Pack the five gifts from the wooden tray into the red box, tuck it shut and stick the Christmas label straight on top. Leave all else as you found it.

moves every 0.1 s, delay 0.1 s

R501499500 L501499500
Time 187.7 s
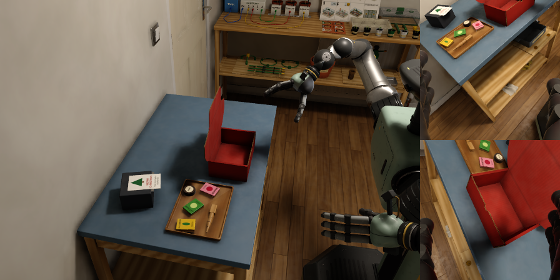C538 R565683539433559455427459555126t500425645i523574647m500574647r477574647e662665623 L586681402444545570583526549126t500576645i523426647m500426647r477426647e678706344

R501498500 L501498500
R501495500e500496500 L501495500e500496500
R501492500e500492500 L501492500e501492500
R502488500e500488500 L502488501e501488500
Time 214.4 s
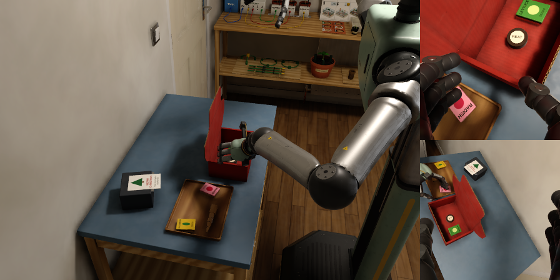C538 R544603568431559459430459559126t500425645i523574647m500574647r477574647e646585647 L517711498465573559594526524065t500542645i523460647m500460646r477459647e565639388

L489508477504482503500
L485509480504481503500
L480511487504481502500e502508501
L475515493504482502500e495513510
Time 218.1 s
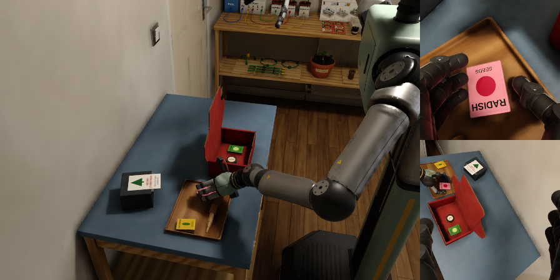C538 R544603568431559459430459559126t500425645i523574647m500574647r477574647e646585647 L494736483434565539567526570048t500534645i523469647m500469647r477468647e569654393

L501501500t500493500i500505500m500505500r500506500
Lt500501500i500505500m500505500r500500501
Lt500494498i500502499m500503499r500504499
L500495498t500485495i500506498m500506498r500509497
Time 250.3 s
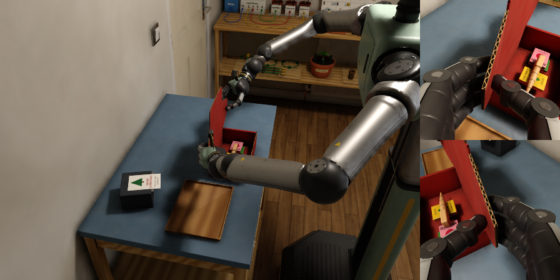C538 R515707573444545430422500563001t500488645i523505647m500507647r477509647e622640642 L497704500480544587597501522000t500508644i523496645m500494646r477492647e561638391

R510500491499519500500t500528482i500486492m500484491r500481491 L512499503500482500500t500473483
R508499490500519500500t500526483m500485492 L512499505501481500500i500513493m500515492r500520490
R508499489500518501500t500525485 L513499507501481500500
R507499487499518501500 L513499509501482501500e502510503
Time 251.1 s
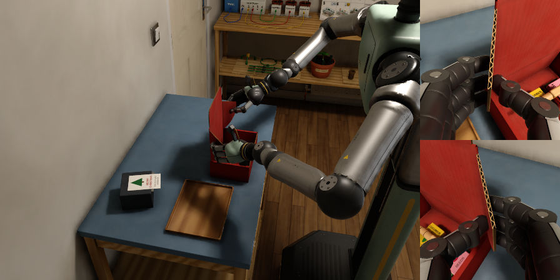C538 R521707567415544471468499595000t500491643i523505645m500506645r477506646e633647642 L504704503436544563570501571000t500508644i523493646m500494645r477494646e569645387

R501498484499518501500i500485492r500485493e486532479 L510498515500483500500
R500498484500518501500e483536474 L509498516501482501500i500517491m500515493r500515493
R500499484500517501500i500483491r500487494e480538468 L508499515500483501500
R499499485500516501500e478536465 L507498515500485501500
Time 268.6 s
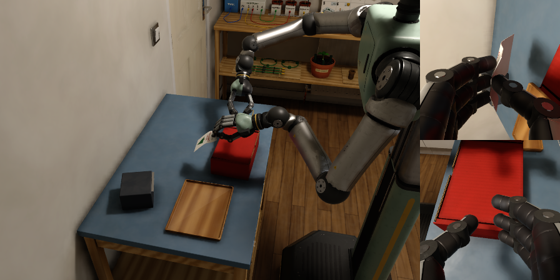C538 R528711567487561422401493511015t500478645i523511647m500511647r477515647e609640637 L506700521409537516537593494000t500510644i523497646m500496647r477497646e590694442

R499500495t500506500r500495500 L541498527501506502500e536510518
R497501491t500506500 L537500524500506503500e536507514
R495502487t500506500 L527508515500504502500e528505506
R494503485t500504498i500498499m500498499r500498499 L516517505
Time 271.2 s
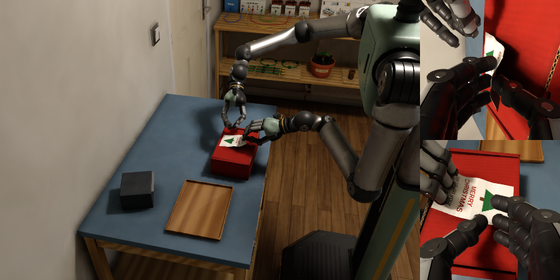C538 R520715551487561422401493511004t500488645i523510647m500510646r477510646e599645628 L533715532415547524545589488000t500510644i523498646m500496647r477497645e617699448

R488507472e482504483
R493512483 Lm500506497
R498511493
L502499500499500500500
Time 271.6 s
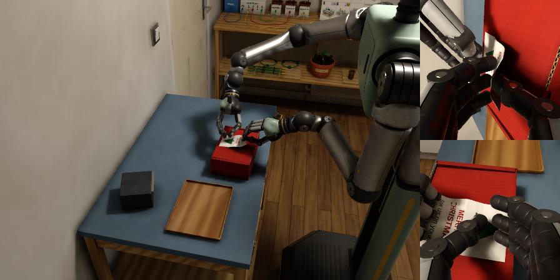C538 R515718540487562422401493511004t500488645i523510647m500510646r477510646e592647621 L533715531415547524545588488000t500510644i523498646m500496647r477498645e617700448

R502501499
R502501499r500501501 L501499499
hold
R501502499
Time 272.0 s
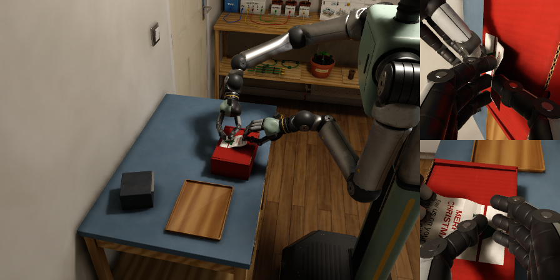C538 R515719539487561422401493511004t500488645i523510647m500510646r477509646e592648621 L533715532415547523545588487000t500511644i523498646m500496647r477498645e617700448

R501504499
Rr500502502
hold
Rr500504503
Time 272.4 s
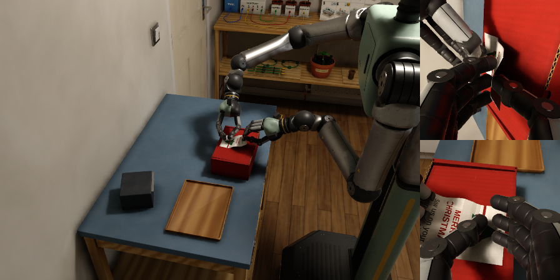C538 R515719539487561422401492511004t500488645i523510647m500510646r477508645e592648621 L533715532415547523545588487000t500511644i523498646m500496647r477498645e617700448

hold
hold
R502505499r500505503 L501498498504498498500t500498500m500503499
R502506499 L501497497508496496500t500499500m500501500
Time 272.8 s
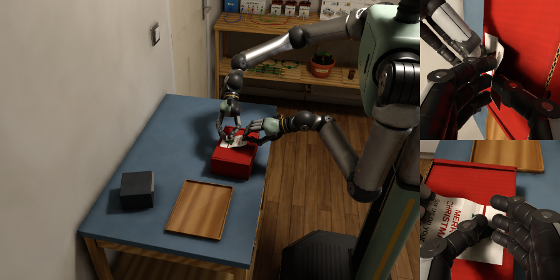C538 R515719540487561422401492511004t500488645i523510647m500510646r477508646e592648621 L533715532415547523545588487000t500511644i523498646m500496647r477498645e617700448

Rr500506503 L501497497511495494500t500501500i500499500m500499500r500499500e500499498
Rr500507503 L500498496512495493500
Rr500508503 L500498495513494493500t500501499i500498500m500498500r500498500
L500498494512494493500i500498500m500498500r500498500
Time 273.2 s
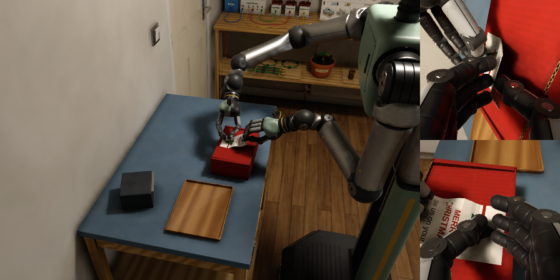C538 R514719540486561422401492511004t500488645i523510647m500510646r477507646e592648620 L533714531417550525552585503000t500513645i523498645m500496647r477497645e617699447

Rr500509503 L500498494512494493500t500504499i500494500m500494500r500494500
Rr500509503 L501499495513494493500t500508499i500487501m500488500r500488501
Rr500510504 L500499494513494493500t500513499i500484501m500485500r500485502
L500499494513494493500t500516499i500484501m500485500r500485502
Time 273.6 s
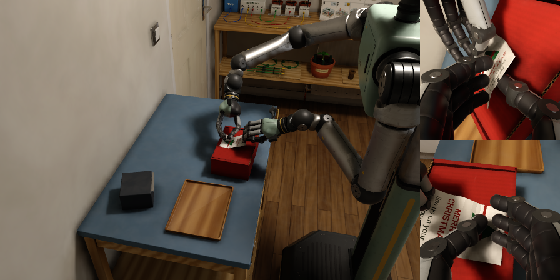C538 R515719539487561422401492511004t500488645i523510647m500510646r477508645e592648620 L533714530420553528559577524011t500519645i523492646m500490647r477491645e620699446

Rr500511504 L501500494513494492500t500517498i500486501m500487500r500486501e502500491
L502500495512495492500t500517498i500488500m500489500r500488500
Rr500512505 L501500495510495494500t500513498m500493500
Rr500513505 L503500495509496495500r500496500
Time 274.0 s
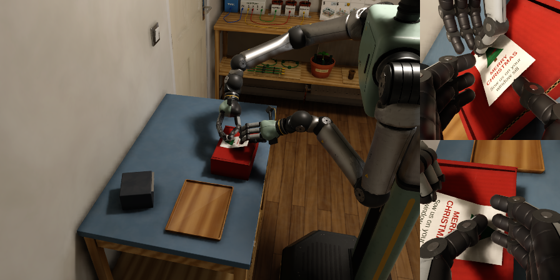C538 R515719539487561422401492511004t500488645i523510647m500510646r477507645e592648621 L532714528422555531563564543045t500536644i523474647m500473647r477474647e621699443

L504500496t500504499
Rr500514505 L505500497t500499500
Rr500514505 Lt500492501
Rr500514505 Lt500490502
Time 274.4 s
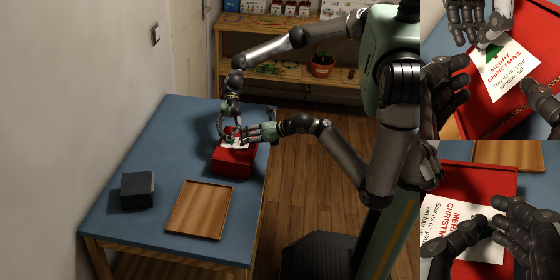C538 R515719539487561422401492511004t500488645i523510647m500510646r477508646e592648621 L533715526424556532564558551056t500543643i523470646m500470647r477470647e623699441

Lt500491501
Lt500494501
Rr500515506
hold
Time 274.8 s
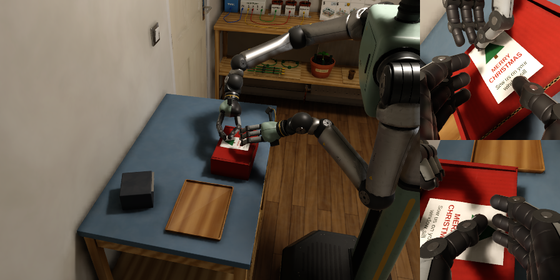C538 R515719539487561422401492511004t500488645i523510647m500510646r477509646e592648620 L533715526424556533564558550046t500534645i523470646m500470647r477470647e623699441

L499500500t500499500
hold
Rr500516505 L499500499
hold
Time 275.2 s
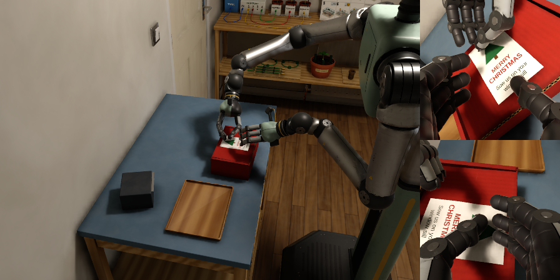C538 R515719540487561422401492511004t500488645i523510647m500510646r477509646e592648620 L533715527424556533564558550045t500532645i523470646m500470647r477470647e623699441

R501505499
hold
Rr500516505 L504498500
L512495500
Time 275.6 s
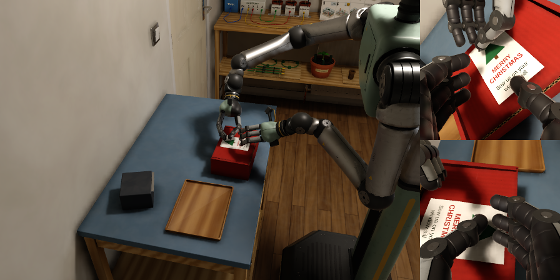C538 R515719539487561422401493511004t500488645i523510647m500510646r477509646e592648621 L533715527424556532564558550045t500532645i523470646m500470647r477470647e623699441

Rr500517505 L507493502
L491493504
L483498505
L488507503
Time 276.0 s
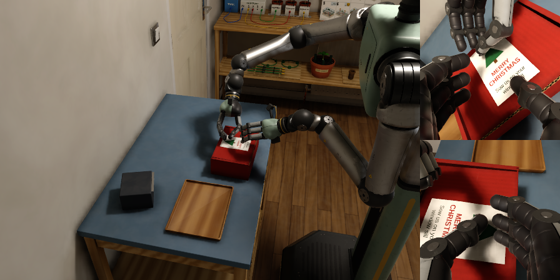C538 R515719539487561422401493511004t500488645i523510647m500510646r477510647e592648621 L533712528423556532564558550045t500532645i523470646m500470647r477470647e623699443

L494513501e494500494
L497514499
L499510499
L500505499
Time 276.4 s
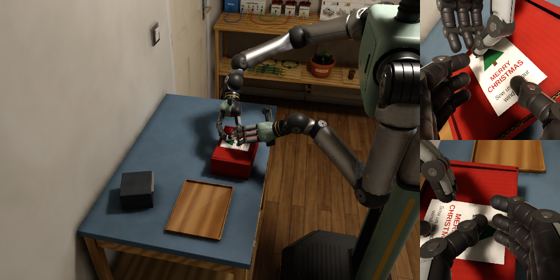C538 R515719539487561422401493511004t500488645i523510647m500510646r477510647e592648621 L530717529423556533564558550044t500532645i523470646m500470647r477470647e620699442

L500502499500500499500
hold
hold
L500502498t500502501
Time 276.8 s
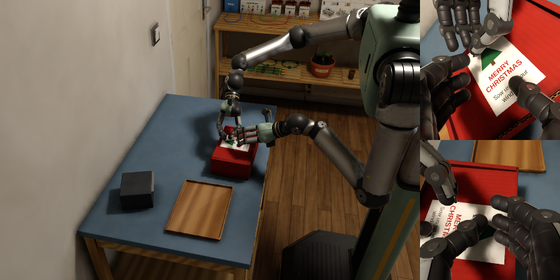C538 R515719539487561422401493511004t500488645i523510647m500510646r477510647e592648621 L530718529424556533564558551043t500530644i523470646m500470647r477470647e621699442

R501504500501500499500 L500504498
R501504500501500498500r500515505 L498505492
L495505479t500503501
R498504492 L495505476t500505501
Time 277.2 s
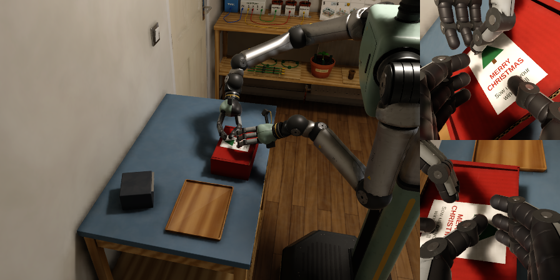C538 R516719540488562422401494511004t500488645i523510647m500510646r477512647e592648620 L530718527424556533564557551041t500529644i523470646m500470647r477470647e621699441

R494505479r500513504 L498504485
R501505474r500511504 L499505494t500506501
R518505480r500508503 Lt500507501
R527506496r500504502 Lt500508501
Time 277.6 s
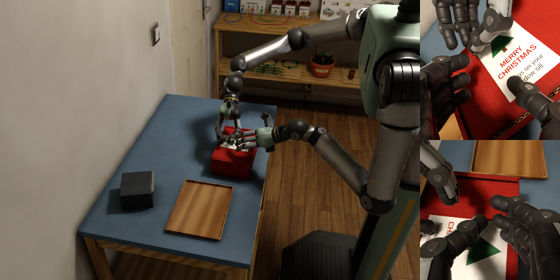C538 R515719533487562423401493511004t500488645i523510647m500510646r477521650e590649618 L529718523424556534564557551041t500528644i523470646m500470647r477470647e621698435

R524506513r500498500 Lt500508502
R517505526r500494498 Lt500509502
R514505532r500491497
R502505528r500490497 L500505497t500509502
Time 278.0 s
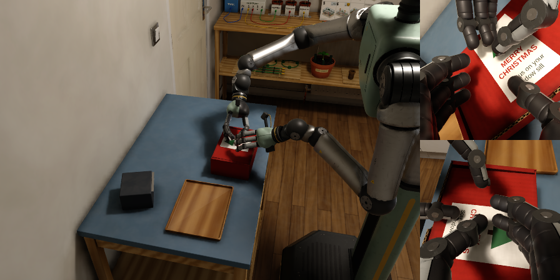C538 R523719539487562422401492511004t500488645i523510647m500510646r477525651e597650624 L529718523424555534564557551042t500529644i523470646m500470647r477470647e621698435

R483504519r500490497 Lt500509502
R477503510r500490498 L492504500t500510502
R487503504r500492499 L478504504
R497504501 L477504512
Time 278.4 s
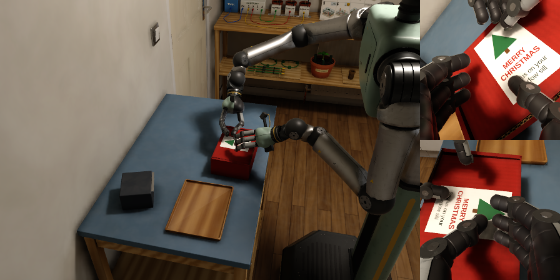C538 R518719546488562422401494511004t500488645i523510647m500510646r477509646e595648624 L526718523424556534564557551043t500530645i523470646m500470647r477470647e621698435

L493505522t500510501
R502505501 L507504529t500511501
Rr500502501 L512503533
Rr500503502 L517504523t500512502
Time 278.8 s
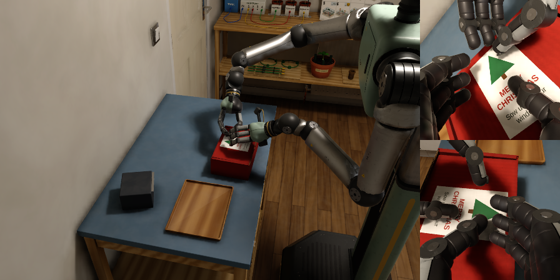C538 R517719546488562422401493511004t500488645i523510647m500510646r477505645e594648623 L524718532424556533564557551042t500530644i523470646m500470647r477470647e617699444

Rr500504502 L525505505t500513502
Rr500505502 L525505494
Rr500506502 L515505494t500513502
Rr500507502 L505505497499500500500
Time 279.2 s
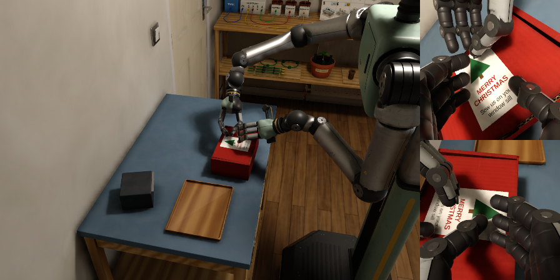C538 R517719546488562422401494511004t500488645i523510647m500510646r477506645e594648623 L531718536424556533564557551043t500530645i523470646m500470647r477470647e621700448

Lt500513501
Rr500507503
R501501501t500497500i500504500m500503500r500511503 L501502498t500516501i500497500m500497500r500497500
R502496501t500493500i500507500m500507500r500516503 L501496498t500521500i500494500m500494500r500493500
R502489502500502500500t500490500i500510500m500510501r500521503 L501489497499501499500t500523499i500493500m500493500r500492500
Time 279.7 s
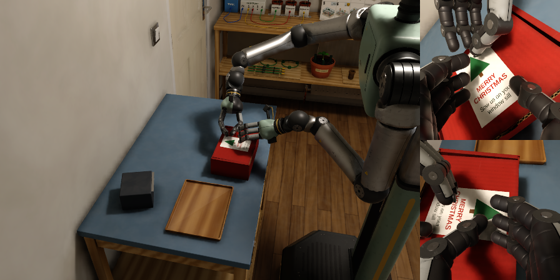C538 R517719546488562422401494511005t500488645i523510647m500511646r477508645e594648623 L532718535423555533564558551045t500532645i523469646m500469647r477470647e622700448

R503482502500505500500t500488500i500511500m500511500r500517500 L500482493500501498500
R511480508500508499500t500488500i500512500m500512500r500509499 L495480480501501498500t500506499
R521484519499511499500t500488500i500512500m500512500r500505499 L489484464502501497500t500492500e491498468
R527488527499513498500t500488500i500512500m500512500r500506499 L485489453502501496500t500488501m500499500e492495453
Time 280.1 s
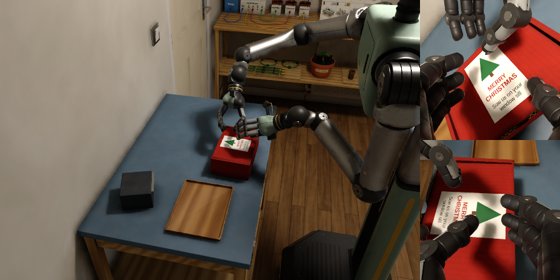C538 R519713548483562423402495518028t500477645i523522647m500522647r477528647e600647628 L531712531425557534566556551072t500552644i523463646m500463647r477463647e621700447

R529491529499514498500t500487500i500512500m500512500r500508500 L483492451502501496500e497491449
R528492528499513498500r500507500 L483493452502500496500t500494500e495487445
R526493525499511499500 L486494457502500496500e491484447
R521494521499509499500 L488495462502501497500e490483455
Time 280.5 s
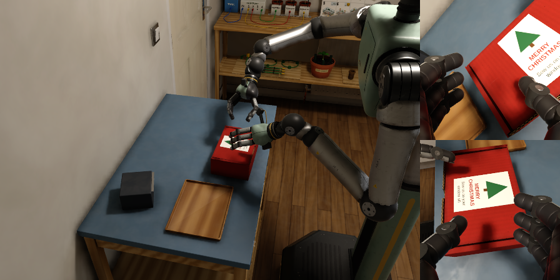C538 R530709561470562428407498537055t500463645i523536647m500536647r477536647e621644640 L524707512429560537569550552062t500542645i523463646m500462647r477462647e619696424

R519496519499508499500 L489496466501501497500e494487468
R515496515499507499500 L492497473501501497500e498493484
R511497511500505499500 L496498482
R506498504 L500500493
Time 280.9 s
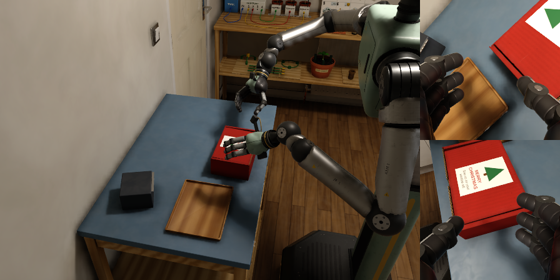C538 R537707569462562431412500548059t500461645i523538647m500538647r477537647e634639646 L519705499432562539572547552060t500540645i523463646m500462647r477462647e616690410

hold
hold
L500500499
L501500499
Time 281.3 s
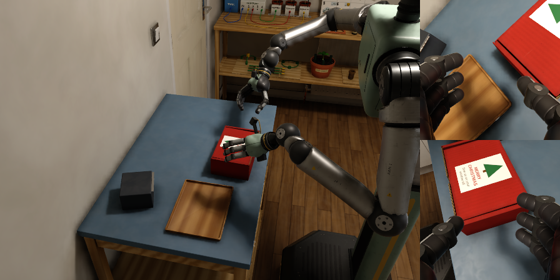C538 R539706571461562432414501551060t500461645i523538647m500538647r477537647e636638646 L519705496433562539572546552060t500540645i523463646m500462647r477462647e616690409

hold
L503500499
hold
hold
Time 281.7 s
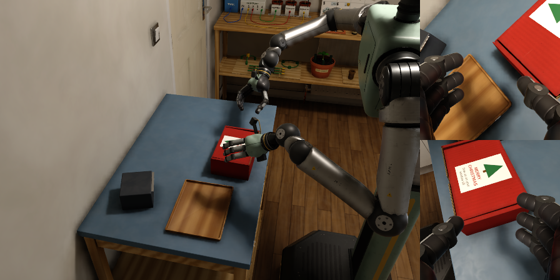C538 R539706571461562432414500551060t500461645i523538647m500538647r477537647e636638646 L519705496433562539573546552060t500540645i523463646m500462647r477462647e616690409

hold
hold
hold
hold
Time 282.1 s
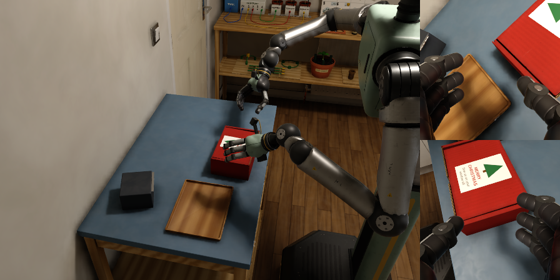C538 R539706571461562432414500551060t500461645i523538647m500538647r477537647e636638646 L519705496433562540573546552060t500540645i523463646m500462647r477462647e616690409

hold
hold
hold
hold
